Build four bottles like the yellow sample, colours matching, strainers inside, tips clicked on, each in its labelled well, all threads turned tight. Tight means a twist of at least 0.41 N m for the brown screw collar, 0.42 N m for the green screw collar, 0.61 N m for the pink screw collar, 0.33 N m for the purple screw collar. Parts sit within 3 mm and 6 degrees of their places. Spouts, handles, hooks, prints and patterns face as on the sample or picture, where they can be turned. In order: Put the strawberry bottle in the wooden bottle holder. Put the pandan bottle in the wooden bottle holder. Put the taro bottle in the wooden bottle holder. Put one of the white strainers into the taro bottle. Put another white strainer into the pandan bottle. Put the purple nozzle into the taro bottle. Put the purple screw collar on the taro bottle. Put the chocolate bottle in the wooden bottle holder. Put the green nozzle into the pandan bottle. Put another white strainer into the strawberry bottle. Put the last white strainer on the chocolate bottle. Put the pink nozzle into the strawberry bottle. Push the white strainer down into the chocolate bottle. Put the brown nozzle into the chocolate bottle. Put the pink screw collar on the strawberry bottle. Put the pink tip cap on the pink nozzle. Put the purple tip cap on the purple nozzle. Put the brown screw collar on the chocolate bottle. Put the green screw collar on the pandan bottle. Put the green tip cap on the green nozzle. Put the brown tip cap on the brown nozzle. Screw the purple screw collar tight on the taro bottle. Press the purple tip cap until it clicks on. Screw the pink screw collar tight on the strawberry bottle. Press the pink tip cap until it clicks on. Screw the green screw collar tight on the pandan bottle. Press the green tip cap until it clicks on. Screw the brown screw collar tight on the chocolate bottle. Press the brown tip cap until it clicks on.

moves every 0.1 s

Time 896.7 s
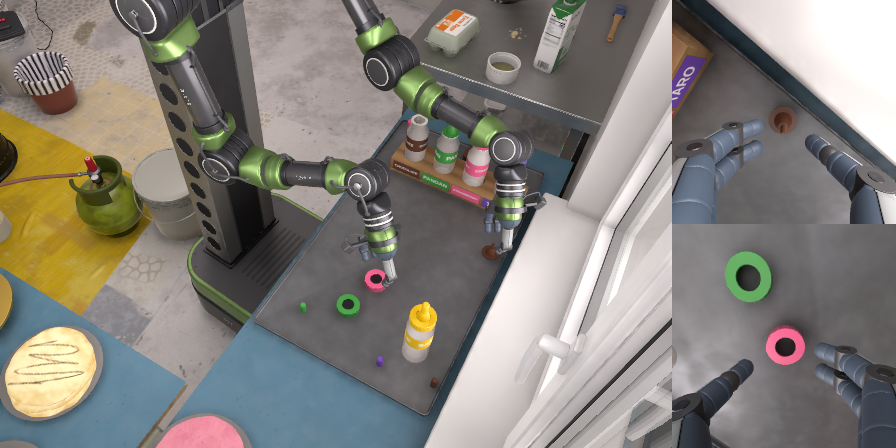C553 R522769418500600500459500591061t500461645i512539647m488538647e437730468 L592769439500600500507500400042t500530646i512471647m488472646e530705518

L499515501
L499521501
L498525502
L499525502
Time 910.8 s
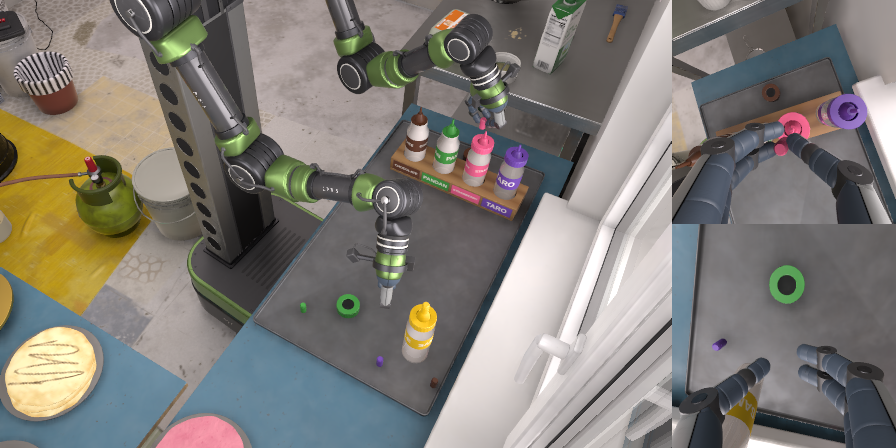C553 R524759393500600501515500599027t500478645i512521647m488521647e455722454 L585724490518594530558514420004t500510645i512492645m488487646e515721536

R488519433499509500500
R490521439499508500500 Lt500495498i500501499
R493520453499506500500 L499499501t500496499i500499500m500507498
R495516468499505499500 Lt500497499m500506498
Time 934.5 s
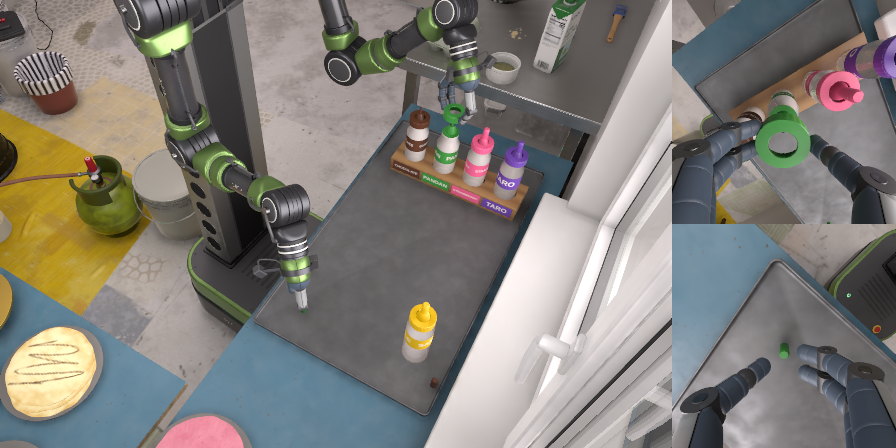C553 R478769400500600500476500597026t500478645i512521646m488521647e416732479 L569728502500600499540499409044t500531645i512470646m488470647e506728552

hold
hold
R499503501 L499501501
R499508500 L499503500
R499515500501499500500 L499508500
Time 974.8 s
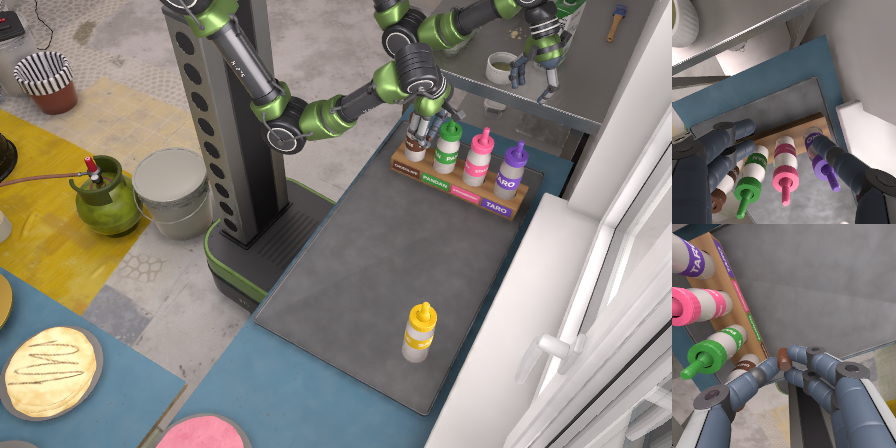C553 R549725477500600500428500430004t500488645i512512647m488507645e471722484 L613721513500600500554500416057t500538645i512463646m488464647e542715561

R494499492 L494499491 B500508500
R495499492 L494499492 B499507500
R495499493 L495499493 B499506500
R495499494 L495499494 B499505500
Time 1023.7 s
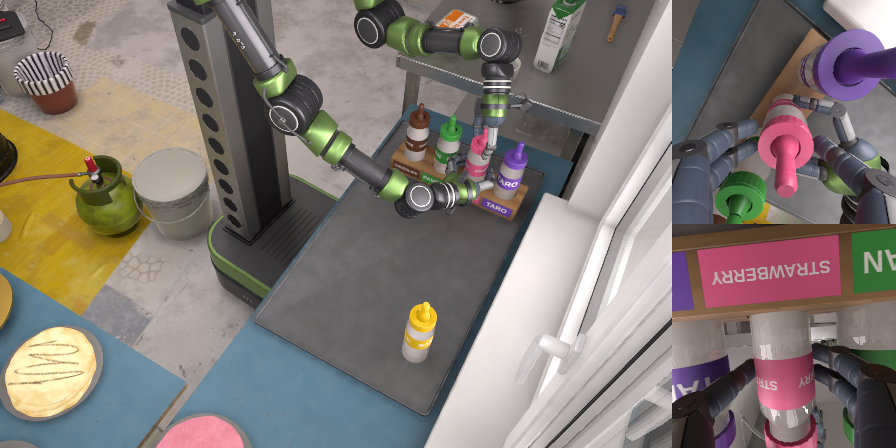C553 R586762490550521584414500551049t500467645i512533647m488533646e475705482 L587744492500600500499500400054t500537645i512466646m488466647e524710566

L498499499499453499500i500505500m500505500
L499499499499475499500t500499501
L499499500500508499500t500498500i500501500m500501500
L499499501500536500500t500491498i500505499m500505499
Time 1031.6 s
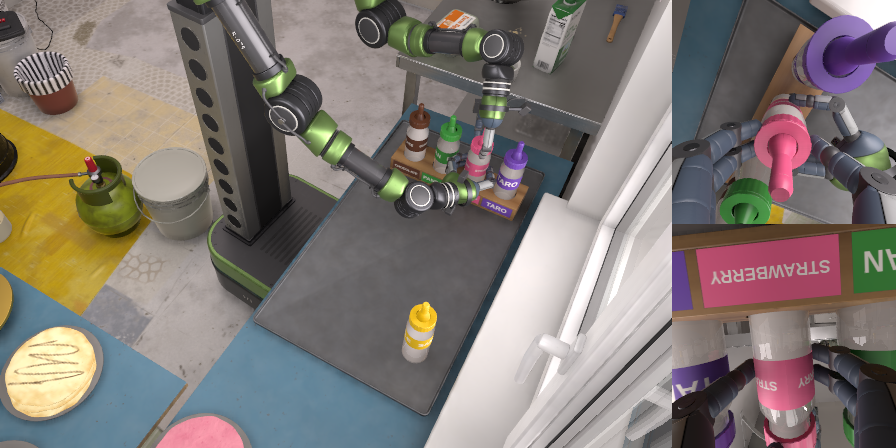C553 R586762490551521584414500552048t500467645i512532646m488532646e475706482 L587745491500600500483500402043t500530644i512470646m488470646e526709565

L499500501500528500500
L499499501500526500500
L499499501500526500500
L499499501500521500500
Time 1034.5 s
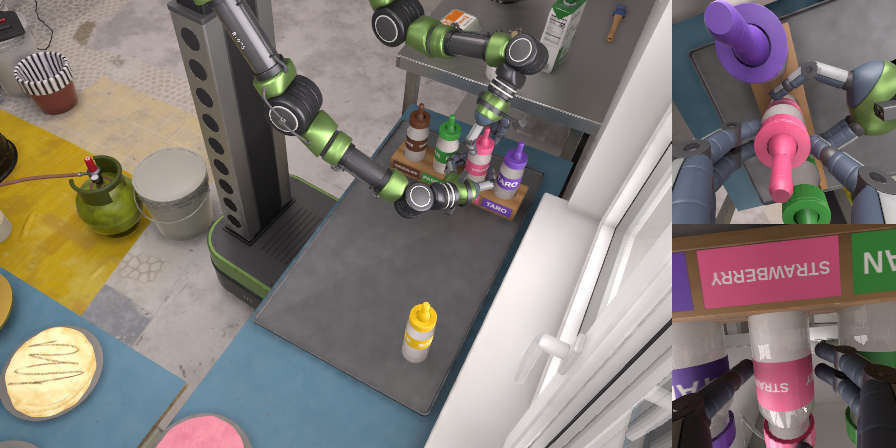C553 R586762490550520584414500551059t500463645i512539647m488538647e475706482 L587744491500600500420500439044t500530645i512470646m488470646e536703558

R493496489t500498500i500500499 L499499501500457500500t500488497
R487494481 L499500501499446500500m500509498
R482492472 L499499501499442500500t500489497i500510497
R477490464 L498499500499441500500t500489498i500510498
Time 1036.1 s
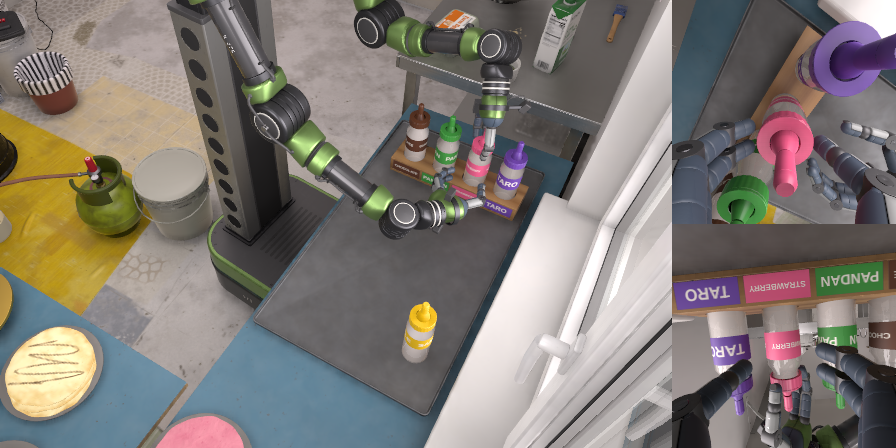C553 R576758473550520584414500551063t500459645i512539646m488540647e468708478 L587744491500600500488500401057t500537645i512464646m488463647e526709565

Lt500495500i500505500m500505500
hold
Li500505500m500505500
L499499501500501500500t500495500i500505500m500505500
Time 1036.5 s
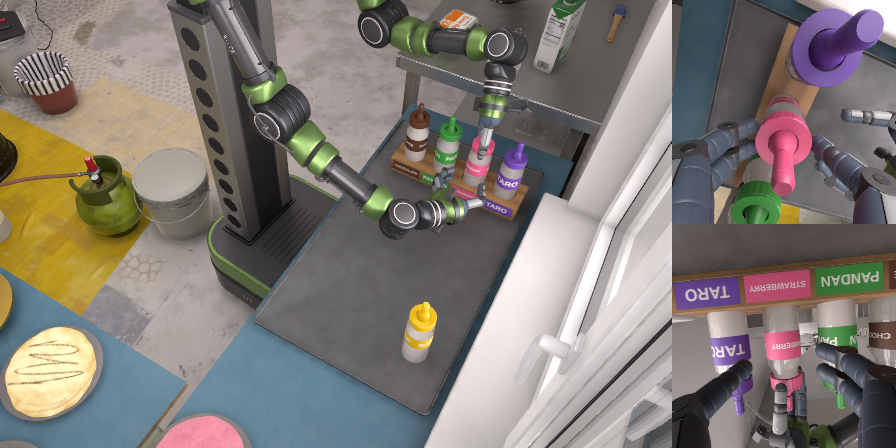C553 R576758473550520584414500551063t500459645i512539646m488540647e468708478 L587744491501600500475500403049t500533645i512467646m488468647e527708564

Lt500494499m500505499
Lt500486497i500511498m500511498
L499499501500493500500t500478493i500517495m500516495
L499499501500479500500t500480494i500516496m500515496
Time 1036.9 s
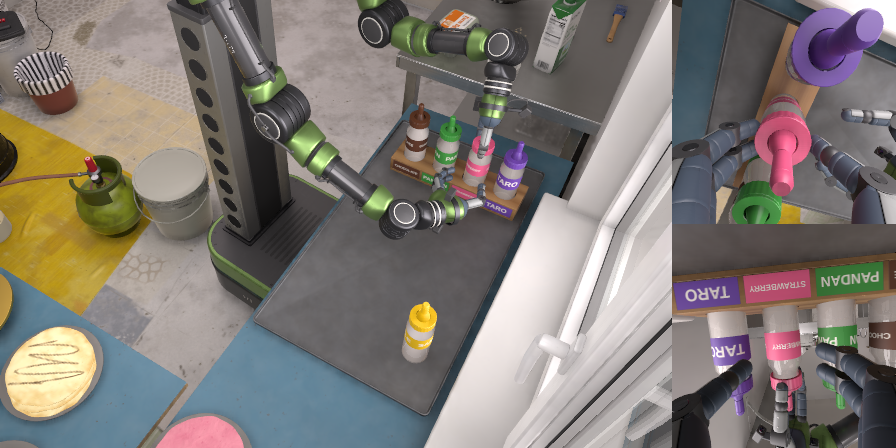C553 R576758473550520584414500551063t500459645i512539646m488540647e468708478 L587744491500600500475500403044t500530645i512469647m488470647e527708564

L499499501500466500500i500517496m500515496
L499499500500457500500t500483496i500516497m500514497
L499499500499462500500t500485496i500515497m500513497
L499499500499475500500m500512497
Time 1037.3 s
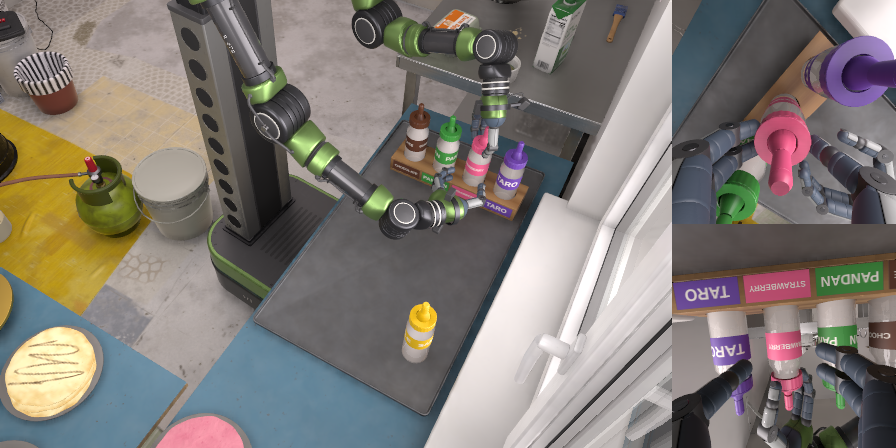C553 R576758473550520584414500551063t500459645i512539646m488540647e468708478 L587744491500600500515500401044t500530645i512469647m488471646e523710566

R499499500 Lt500486497i500514497
Lm500511498
Li500513497
Lt500486497
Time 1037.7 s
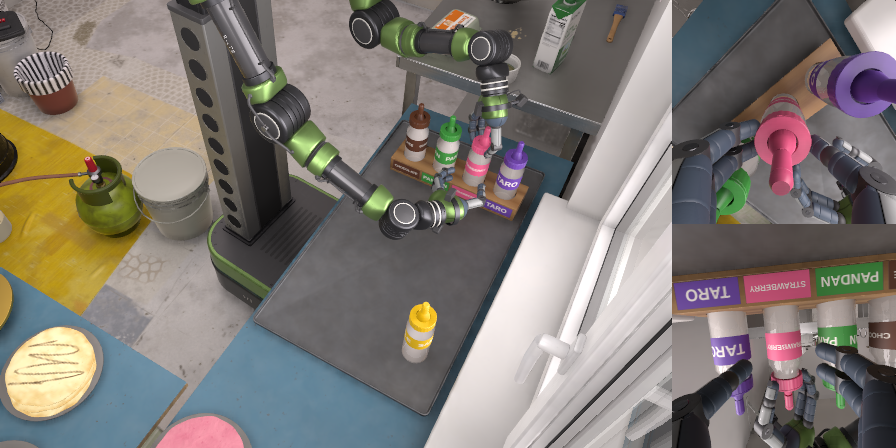C553 R576758473550520584414500551063t500459645i512539646m488540647e468708478 L587744491500600499525499403044t500530645i512469647m488470646e522711567

R498499501 L499499501500499499500
R495499504 L499499501500490500500
R489499507 L499499500500482500500t500490498i500509498m500508498
R478499513 L499500500500482500500t500497500i500503500m500503500
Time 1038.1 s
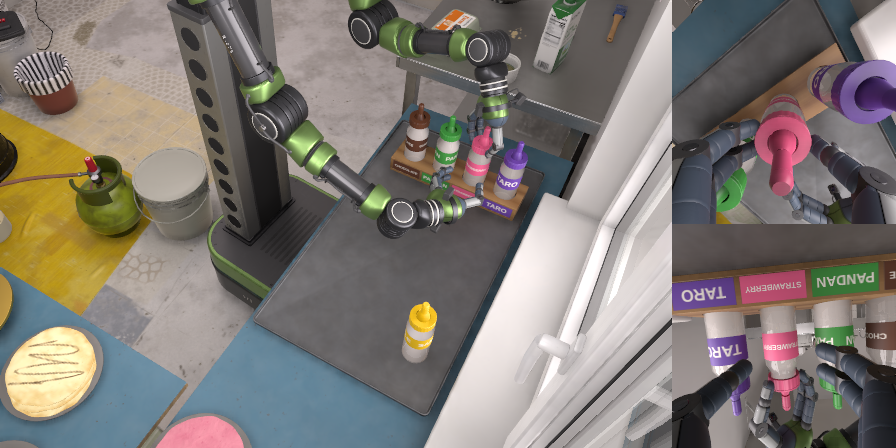C553 R574758474550521584414500551063t500459645i512539646m488540647e466708479 L587744491500600499536499407044t500531645i512469647m488470646e521711567

R468499518 Lt500501500i500499500m500499500
R461499522 L499501501t500502500i500498500m500498500
R459499523 Lt500503500i500496500m500497500
R466499520 L499502501t500504500i500496500m500496500
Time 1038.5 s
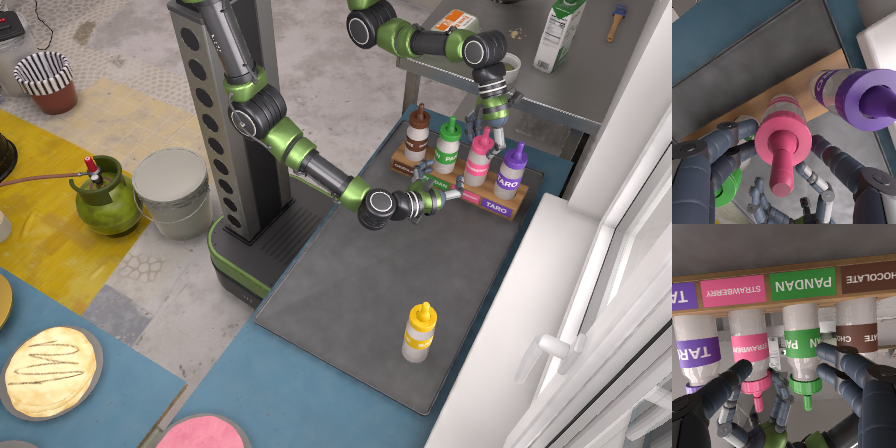C553 R562758481550521584414500552063t500459645i512539646m488540647e454714487 L587744491500600499542499409050t500534645i512466647m488468647e520711567

R475499514 L500502501500502500500t500508500i500492500m500491500
R486499508 L500501501500510500500i500494500
L500501500500518500500i500496500
L499504500500517500500
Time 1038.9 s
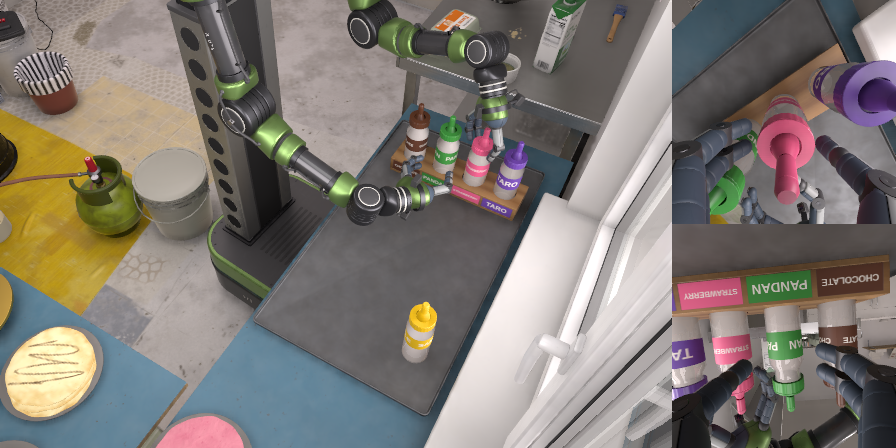C553 R558758483550521584414500551063t500459645i512539646m488540647e448715491 L587745491500600500531499405064t500541645i512460647m488460647e521711567

L499509501500511500500m500499500
L499517501500505500500
L499523501
L499525501
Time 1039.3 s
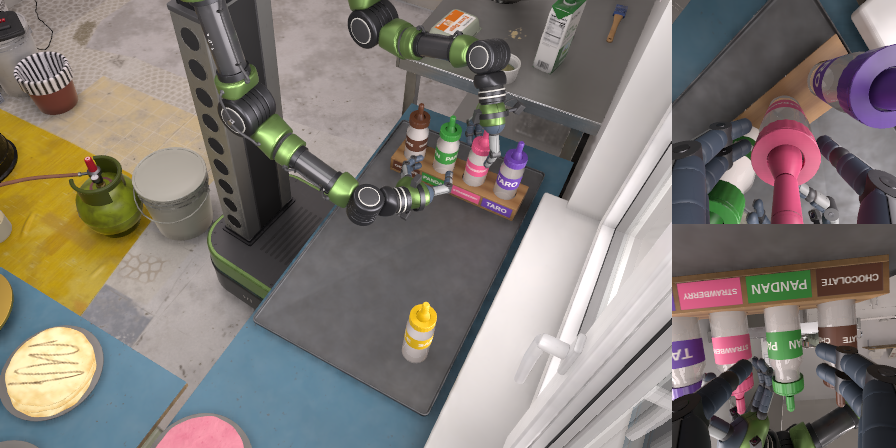C553 R558758483550520584414500551063t500459645i512539646m488540647e447716491 L587750491500600500525500403064t500541645i512460647m488460647e521711567

L499523500
L499521500
L499518500
L499518502
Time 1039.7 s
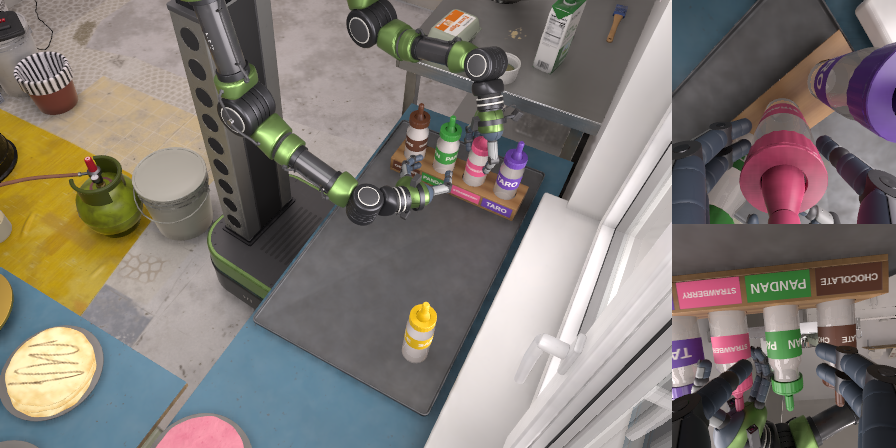C553 R557758483550520584414500551063t500459645i512539646m488540647e448715491 L587755491501600499525499403064t500541645i512460647m488460647e521711568

L498519502
hold
L498519502
L498515503
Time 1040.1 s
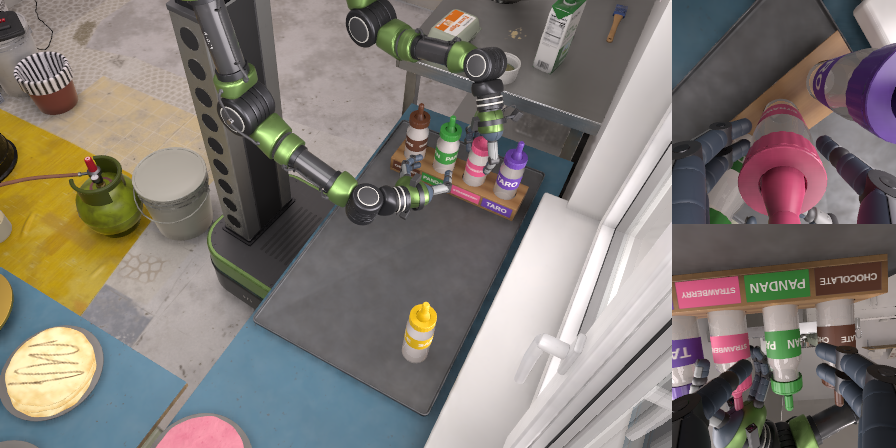C553 R557758484550520584414500551063t500459645i512539646m488540647e448715491 L587755491502600498525497403064t500541645i512460647m488460647e521711568

L498510503
L497498503
L498484503
L498465502
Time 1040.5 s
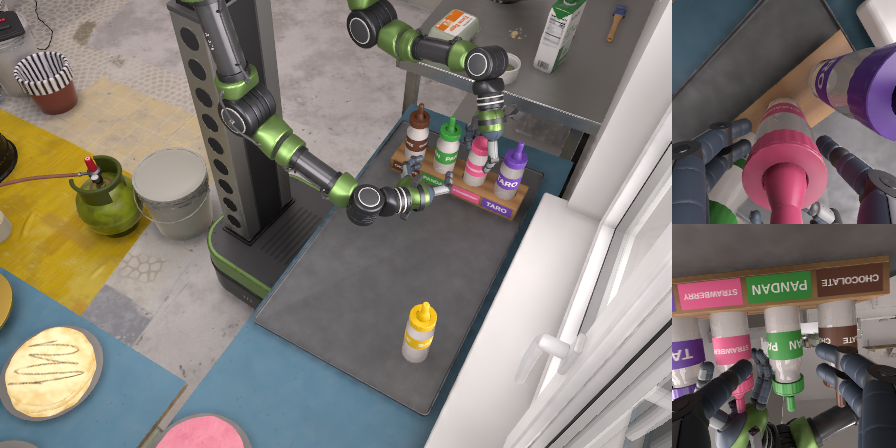C553 R558758483550520584414500551063t500459645i512539646m488540647e448716491 L587753491500600499525499403064t500541645i512460647m488460647e521712568

L498447502
R498498502 L496436503
L493435505500499500500
L485441509500496500500
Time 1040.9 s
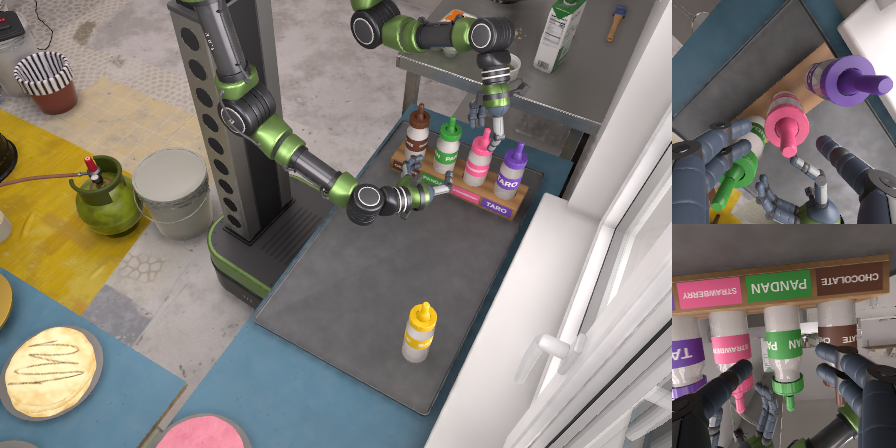C553 R558758483550520584414500551063t500459645i512539646m488540647e447716491 L586734492501600499525499403064t500541645i512460647m488460647e523710566

L474452514500493500500
L462469521500489500500
L455485526500488501500
L459497524501489501500t500496500i500503500m500503500
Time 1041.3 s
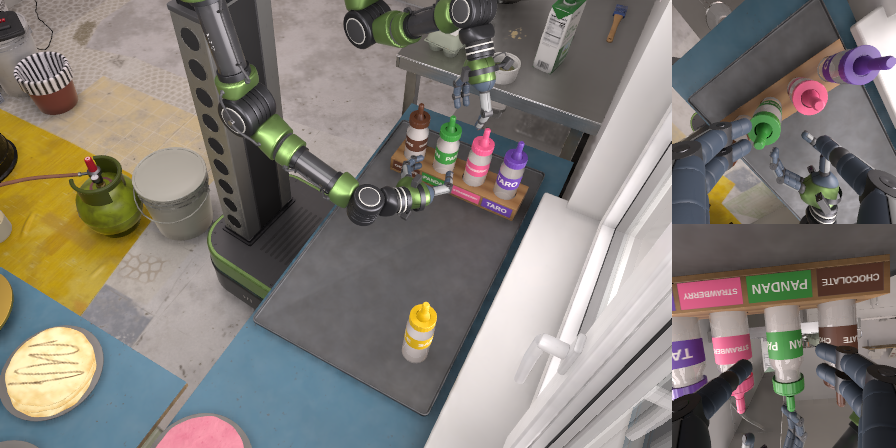C553 R558758483550520584414500551063t500459645i512539646m488540647e448716491 L575724498501600499536499407064t500541645i512460647m488460647e518712568

L469504518501492501500t500498500i500502500m500502500
L483505510501495500500t500495500i500504500m500504500
Lt500501500i500501500m500501500
L498501502500499500500t500501500
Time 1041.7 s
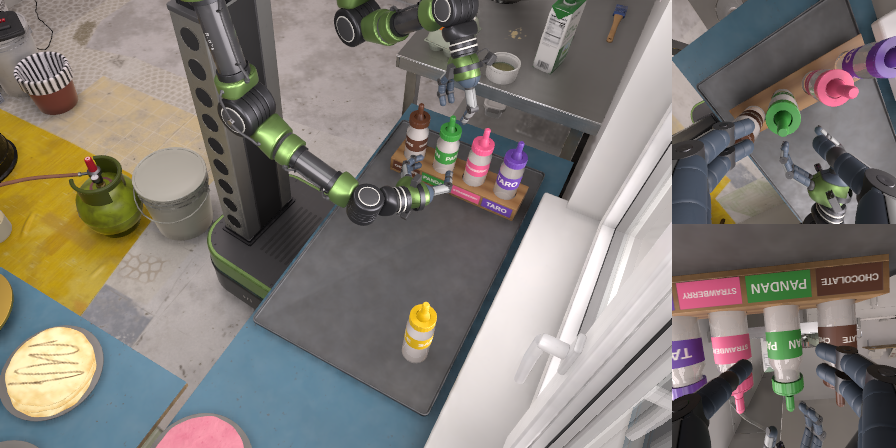C553 R558758483550520584414500551063t500459645i512539646m488540647e448715491 L569725501501600500541500409058t500538645i512463647m488463647e512714573

Li500499500m500499500
hold
hold
R503501508 L499505501500499500500t500499500i500501500m500501500
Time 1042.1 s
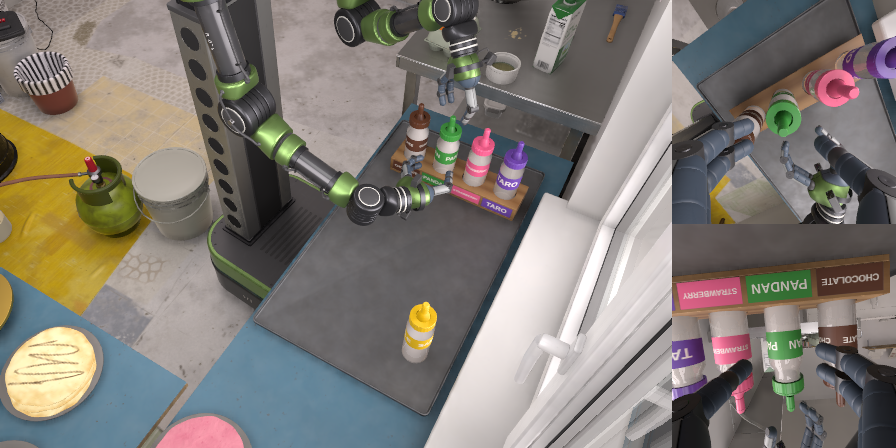C553 R558758483550520584414500551063t500459645i512539646m488540647e448715491 L569725502500600500541500409060t500539645i512462647m488462647e512714573

R507503515 L499512501500498500500
R514506527 L499524501500495500500
R519507534499501500500 L499533502500494500500
R521508538 L499538502500494500500
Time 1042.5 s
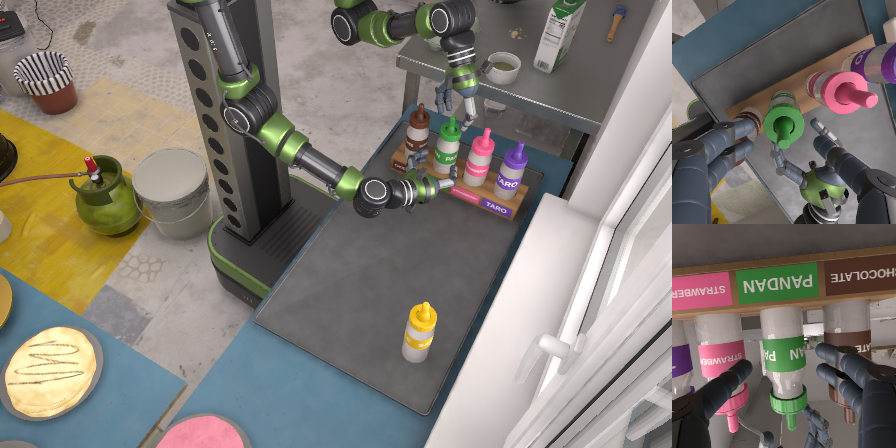C553 R562760491550521584414500551063t500459645i512539646m488540647e449715492 L569733502500600500546500411059t500538645i512463647m488463647e510715576

R519508535 L499536502500495500500
R515506528 L499528502
R511505520t500504500i500496500m500496500 L499518501t500496500i500504500m500504500
Rt500512500i500488500m500488500 L499509500500501500500t500495500i500505500m500505500
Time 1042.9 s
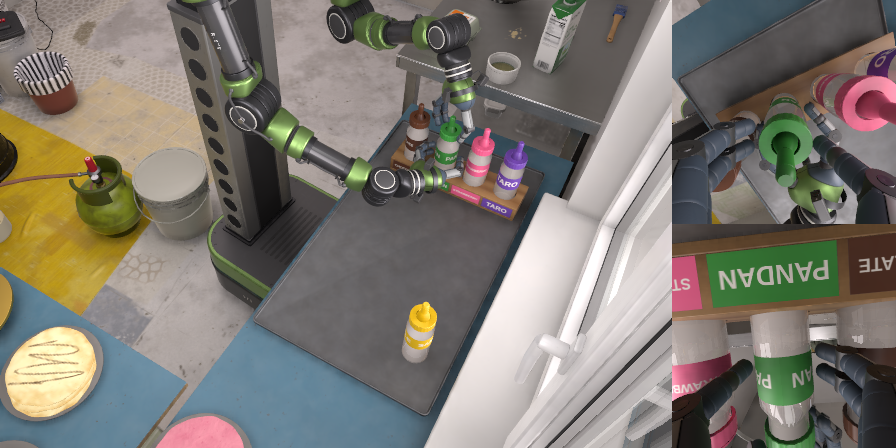C553 R568762500551521584415500552060t500461645i512538646m488539647e451715493 L569742502500600500549500413056t500537645i512464647m488464647e507716579

Rt500506500i500496500m500496500 L499503500500503500500i500505500m500505500
R500500502t500502500i500498500m500498500 Lt500495500i500505500m500505500
Rt500505499i500496499m500496499 Lt500495500i500504500m500505500
Rt500514497i500488498m500488498 Lt500494499i500505499m500505499
Rt500522494i500482496m500482496 Lt500487497i500511498m500510498
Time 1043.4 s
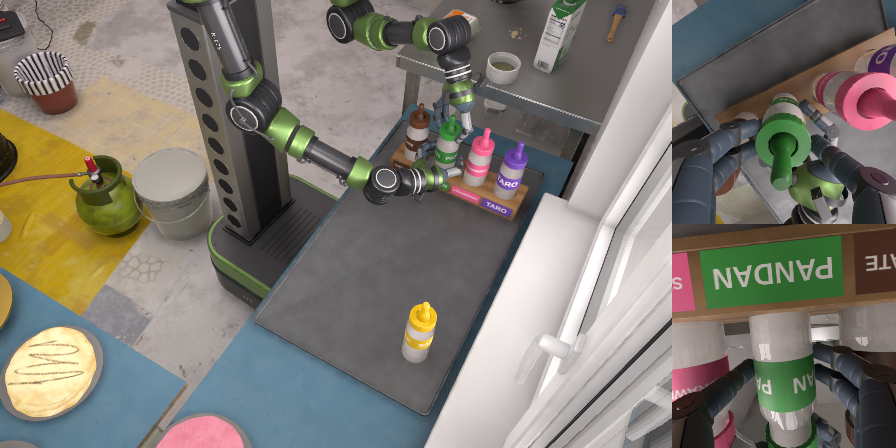C553 R568762501551521584415500552050t500466645i512534646m488533647e451715493 L569742502500600500547500411046t500532645i512469647m488469647e507716579

Rt500524493i500481496m500481496 Lt500479494i500517496m500516496
Ri500481496 Lt500481494i500515496m500515496
R499499500 Lt500482495i500515496
Lt500485496i500513497m500513497
L499499500499498500500t500486497m500512497
Lt500487497i500512497
hold
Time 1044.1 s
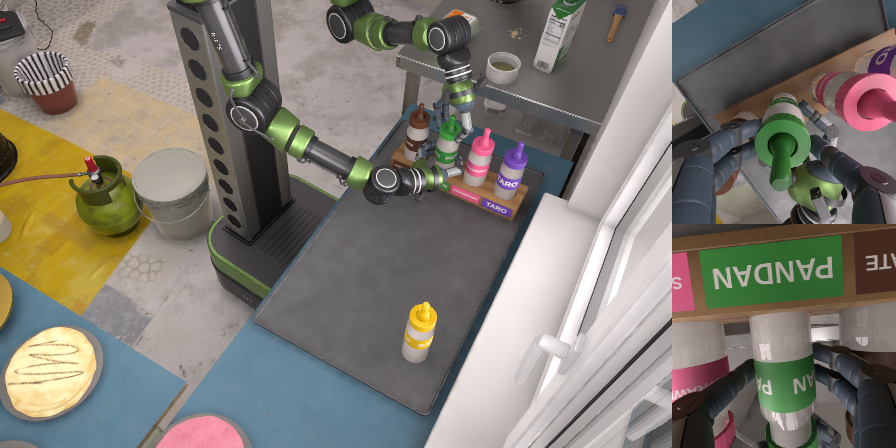C553 R568762501551521584415500552048t500467645i512533646m488532647e451715493 L569743502500600500548500412044t500531645i512470647m488470646e507716579

L499499501500504499500i500511498m500511498
L500499501500520499500t500488497
L500500501500538500500
L500500501500551500500
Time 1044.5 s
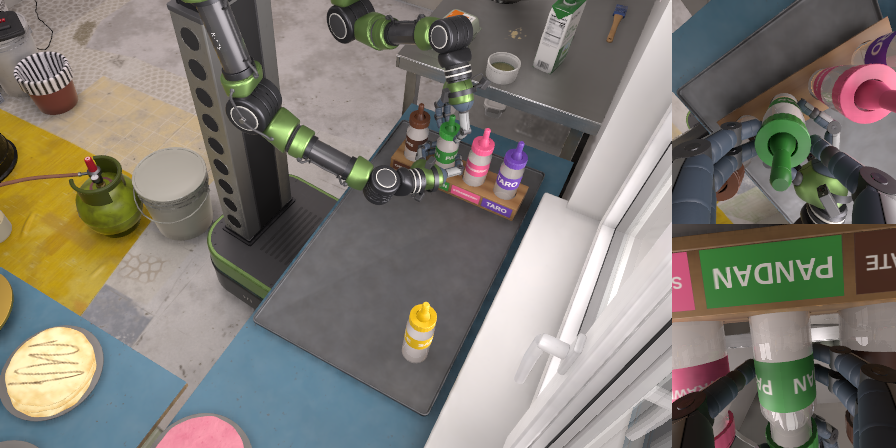C553 R568762501551521583415500552048t500467645i512533646m488532647e451715493 L569743502500600500533500405044t500531645i512470647m488470647e508716579

L500500500500557500500
L499499500499559500500
L499499500499560500500
L499499500499561500500
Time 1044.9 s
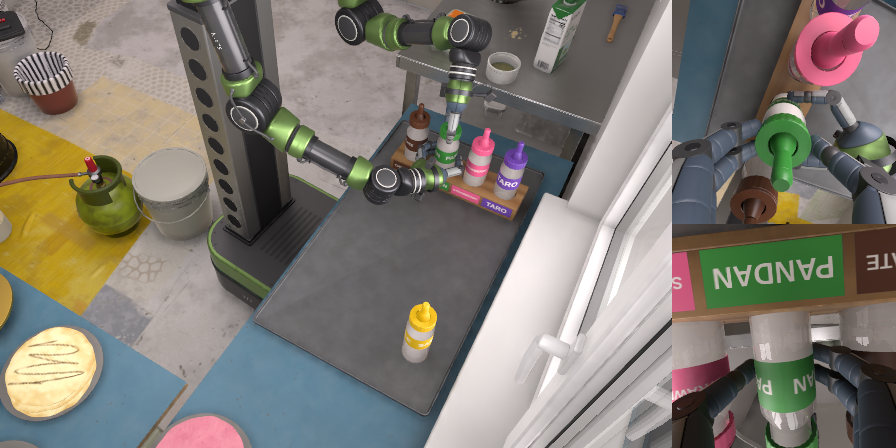C553 R568762501551521583415500552048t500467645i512533646m488532647e451715493 L569743502500600500478500402044t500531645i512470647m488470647e514714575

L500499500500558500500t500490498i500508498m500508498
L500499500500543501500t500497500i500503500m500503500
L499500500500523501500t500501500i500499500m500499500
L499500501500493501500t500502500i500498500m500498500
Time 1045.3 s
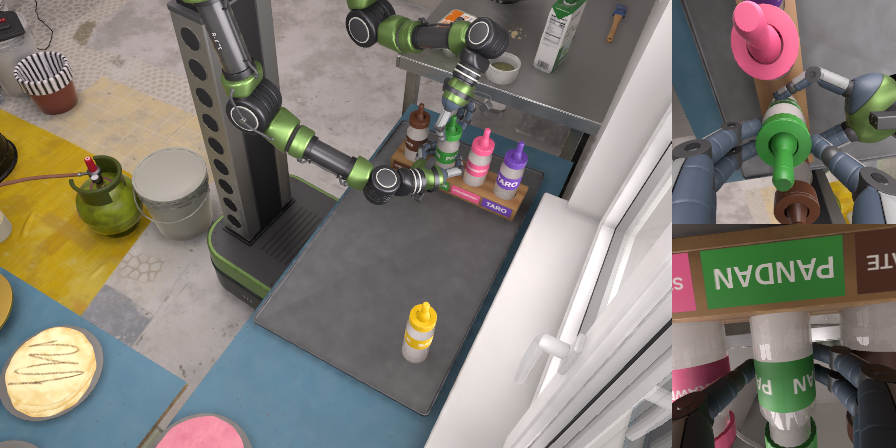C553 R568762501551521583415500552048t500467645i512533646m488532647e451715493 L569743502500600500427500432046t500532645i512470647m488470647e520712570

L499500501500467500500t500503500i500496500m500496500
L499500501500449500500t500503500i500496500m500496500
L499499501500442500500
L498499501500440500500i500497500m500497500
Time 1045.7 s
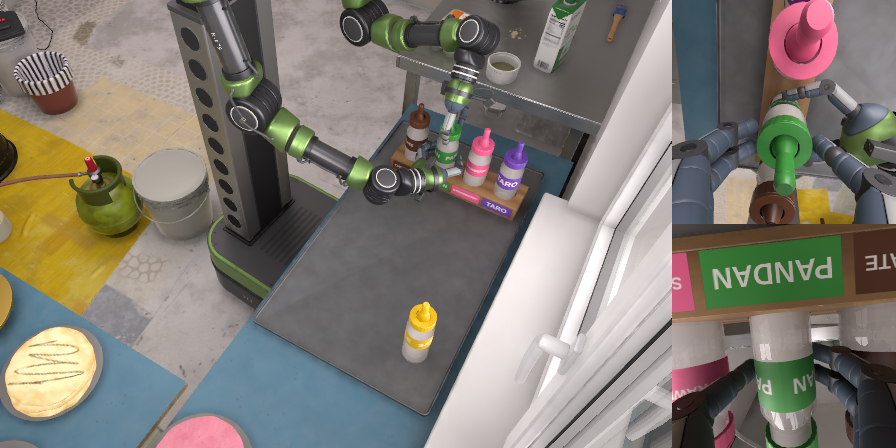C553 R568762501551521584415500552048t500467645i512533646m488532647e451715493 L569743502500600500462500407053t500536645i512466647m488466647e515714574

L499499500500440500500
L499499500499439500500i500499500
L499499499499442499500t500496500i500505500m500505500
L499499500499457499500t500495500
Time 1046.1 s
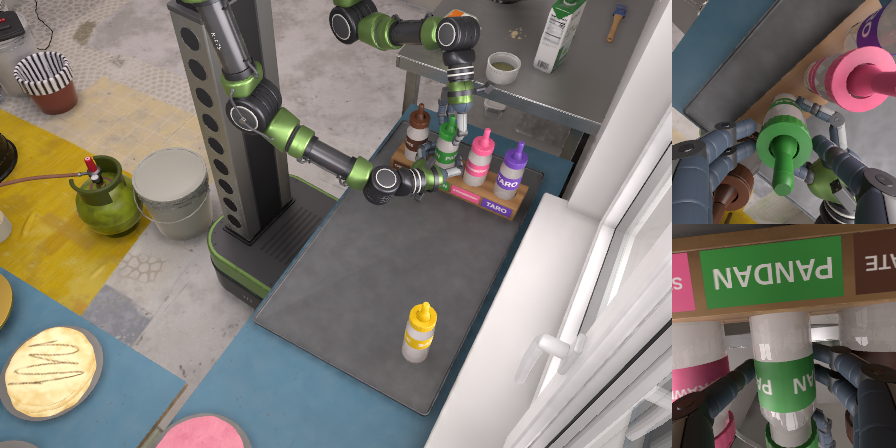C553 R568762501551521584415500552048t500467645i512533646m488532647e451715493 L569743502499600500528501404054t500536645i512465647m488465647e509716579

L499499500499478499500i500505500
L499499501500508500500t500499500i500501500m500501500
L499500501500533500500t500492498i500506498m500507498
L499499500500550500500t500483496i500513497m500513497
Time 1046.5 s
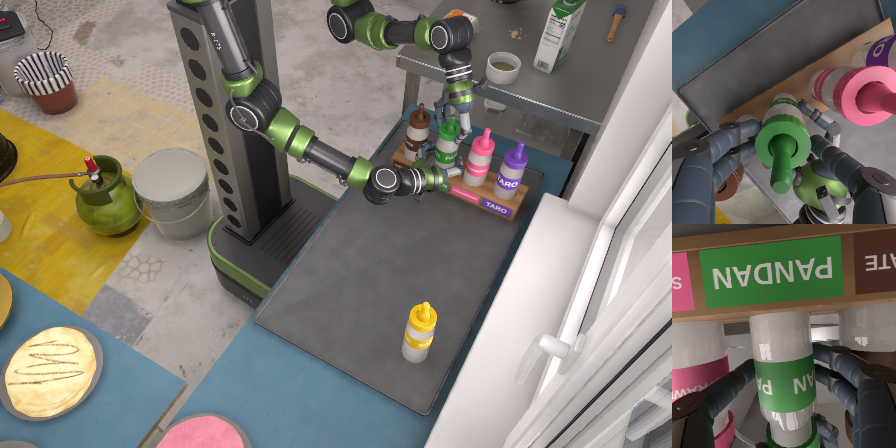C553 R568762501551521584415500552048t500467645i512533646m488532647e451715493 L569743502500600500534500406047t500533645i512469647m488469647e508716579

L499500500500558500500t500478493i500517495m500517495
L499499500499561500500i500515496m500516496
L499499500499561500500t500480494m500516496
L500498500499561500500t500482495i500514497
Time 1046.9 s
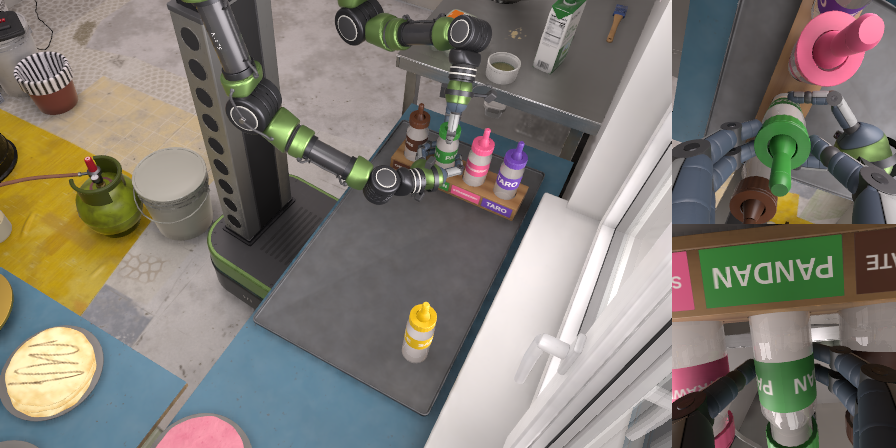C553 R568762501551521583415500552048t500467644i512533646m488533647e451715493 L569743502500600500471500404043t500530644i512471646m488470646e514714575

L500498500499558500500t500487497i500511498m500512498
L500499500499544500500t500495499i500504499m500504499
L499499500500523500500t500501500i500499500m500499500
L499499500500493500500t500502500i500498500m500498500
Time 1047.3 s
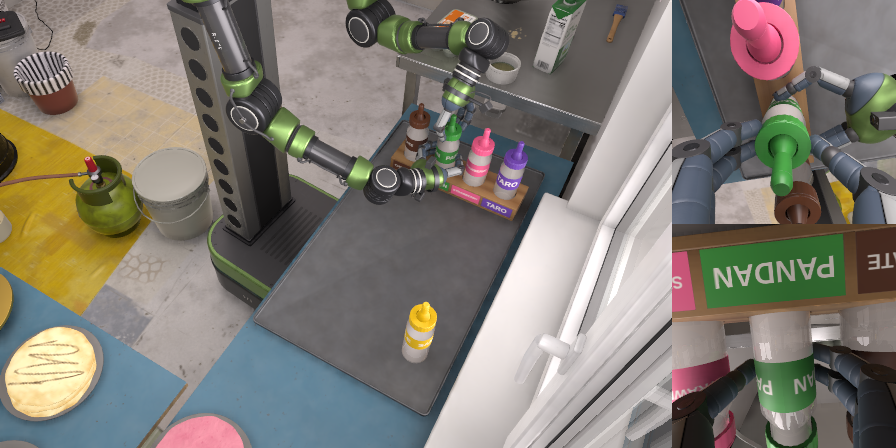C553 R568762501551521583415500552048t500467644i512533646m488532647e451715493 L569743502500600500428500431045t500531645i512470646m488469646e520712570

L498499501500467501500t500503500i500497500m500497500
L499499501500449501500i500497500m500497500
L499499501500441500500i500497500
L499500500500439500500
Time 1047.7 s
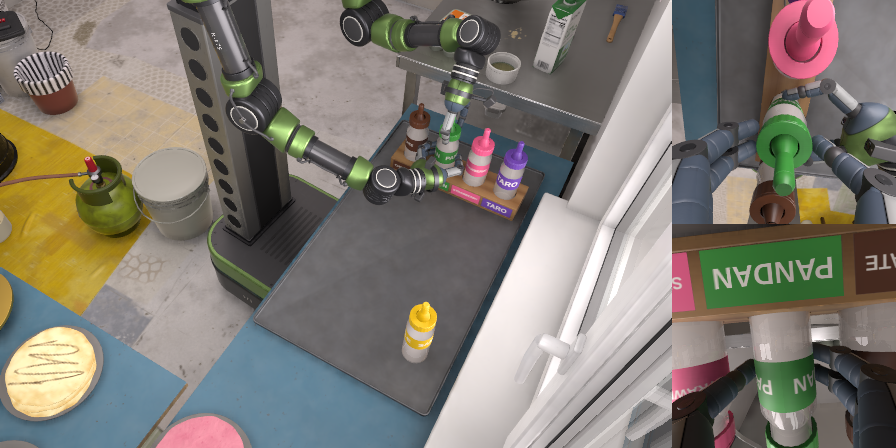C553 R568762501551521584415500552048t500467644i512533646m488532647e451715493 L569743502500600501462500407051t500535645i512467646m488466646e515714574

L499500500499439499500i500499500
L499499500499440499500i500499500
L499498500499443499500t500501500i500499500m500499500
L499498500499459499500
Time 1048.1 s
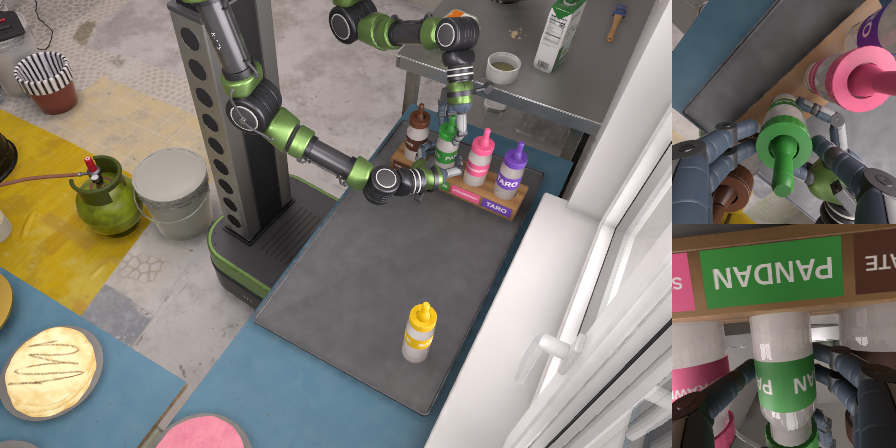C553 R568762501551521584415500552048t500467644i512533646m488532647e451715493 L569743502500600500528501404052t500535645i512466646m488466646e508716579

L499499500499476499500i500499500
Lt500501501
Lt500501501
L499499500500500500500
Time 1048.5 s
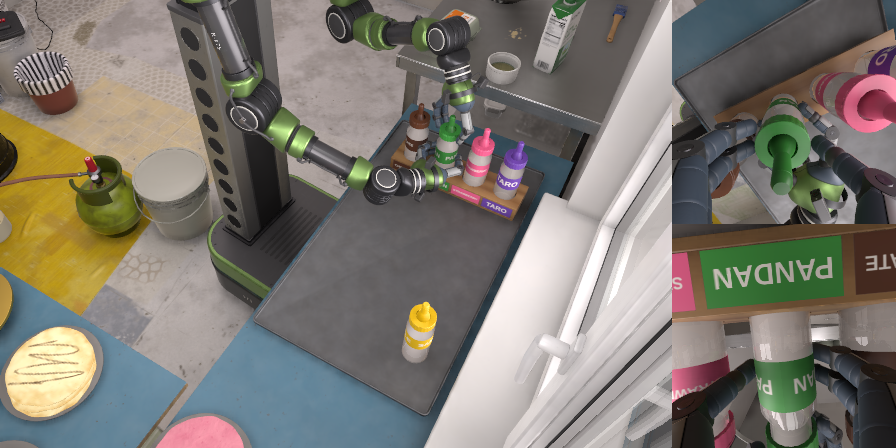C553 R568762501551521584415500552048t500467644i512533646m488532647e451715493 L569743502500600500547499412054t500536645i512465646m488465646e507716580

hold
L499499500500500500500t500495500i500504501m500504501
Rt500522495m500481495 L499500501500499500500
L499500501500508500500t500495500i500504500m500505500
L499500501500526500500i500501500m500502500
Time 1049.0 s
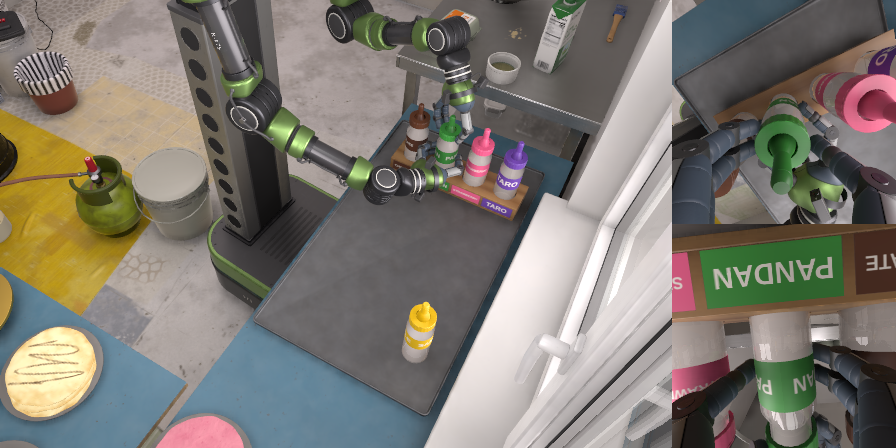C553 R568762501551521584415500552048t500467645i512533646m488532647e451715493 L569743502500600500546500411048t500533646i512468647m488468647e507716580

L499500501500544500500t500490497i500507498m500507498
L500499500500555500500t500481495i500513497m500513497
L499499500500560500500t500479493i500516496m500516496
L500499500500561500500t500482495i500514497m500515497
